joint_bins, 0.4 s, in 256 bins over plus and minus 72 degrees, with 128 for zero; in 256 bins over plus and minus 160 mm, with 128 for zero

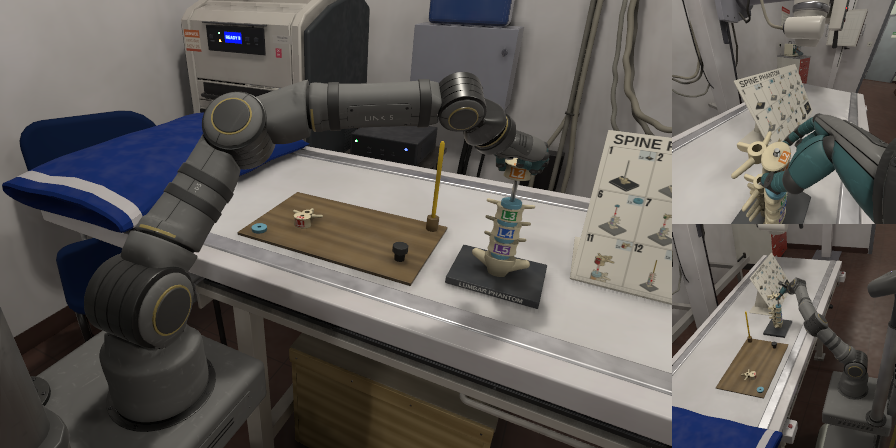R joints -3 47 -77 72 73 47 20, 554 -379 237, 66 10 -75, 15 -99 0, 25, tips 13 12 104, 13 63 105, 6 37 53. Torso joints 403. Base. Camera -239 -436 515, 78 41 -47, 47 -88 1

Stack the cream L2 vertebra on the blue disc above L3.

126 129 133 137 135 120 118 32 128 128 128 128 128 128 128 128 128 128 128 128 128
